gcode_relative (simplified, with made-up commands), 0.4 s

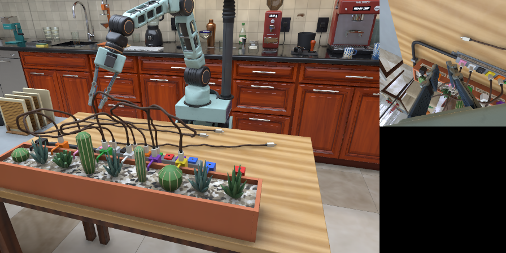R 597 -218 179, 42 -24 -87, -42 80 -43, 23. Base. Camera 1403 370 508, -87 -26 -42, -28 96 -2

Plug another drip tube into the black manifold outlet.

G91 G1 X-34.4 Y26.5 Z-2.7 A-14.9 B14.2 C7.8 S22.9
